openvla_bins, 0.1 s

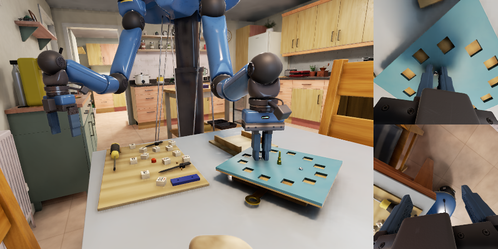R -412 23 676, 4 97 24, -91 -6 42, 94. L 198 81 534, 4 97 24, 100 -3 -8, 14. Base. Camera 267, -5 -97 -24

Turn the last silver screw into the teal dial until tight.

128 128 128 128 128 128 255 128 128 128 128 129 128 1 128 128 128
